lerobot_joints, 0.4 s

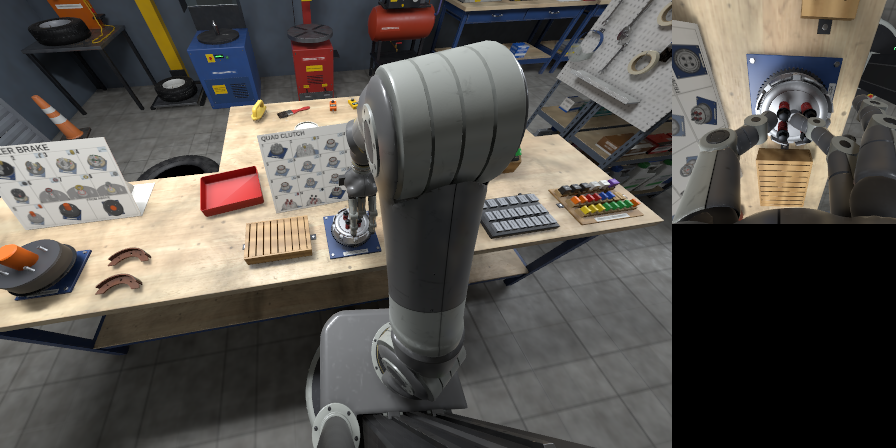R joints -39 16 -35 117 -4 59 155, 509 62 136, 0 0 -100, -99 -12 0, 16, tips 0 -21 176, 30 95 176, 0 19 178, -30 95 176. Torso joints 747. Camera 13 154 746, 58 -2 -82, -4 -100 0
{"j1.pos": -38.5, "j2.pos": 16.1, "j3.pos": -34.6, "j4.pos": 117.2, "j5.pos": -3.8, "j6.pos": 58.6, "j7.pos": 154.8, "grip.pos": 11, "thumb_x.pos": 0.0, "thumb_y.pos": -20.7, "thumb_z.pos": 175.9, "index_x.pos": 30.3, "index_y.pos": 94.8, "index_z.pos": 176.1, "middle_x.pos": 0.0, "middle_y.pos": 18.7, "middle_z.pos": 177.9, "ring_x.pos": -30.3, "ring_y.pos": 95.2, "ring_z.pos": 176.0, "t1.pos": 746.9}

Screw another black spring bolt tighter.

{"j1.pos": -35.5, "j2.pos": 13.2, "j3.pos": -30.2, "j4.pos": 117.1, "j5.pos": -7.7, "j6.pos": 60.4, "j7.pos": 130.3, "grip.pos": 12, "thumb_x.pos": 0.0, "thumb_y.pos": -21.7, "thumb_z.pos": 175.9, "index_x.pos": 30.3, "index_y.pos": 120.0, "index_z.pos": 160.8, "middle_x.pos": 0.0, "middle_y.pos": 20.5, "middle_z.pos": 178.1, "ring_x.pos": -30.3, "ring_y.pos": 114.2, "ring_z.pos": 164.5, "t1.pos": 746.9}
